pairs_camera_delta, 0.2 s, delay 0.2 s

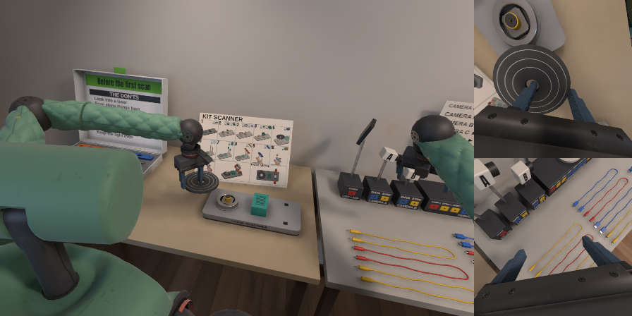R 570 71 789, 36 66 66, 71 26 -65, 110. L -170 92 967, -6 86 50, -79 26 -55, 61. Base. Camera 679, 6 -86 -50

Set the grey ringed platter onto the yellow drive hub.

R: position x=+0 y=+0 z=+0 | L: position x=+86 y=+22 z=-18 rotation rx=-0.8 ry=+13.4 rz=+7.3 grip=-10 | base forward=+0 left=+0 turn_left=+0.0
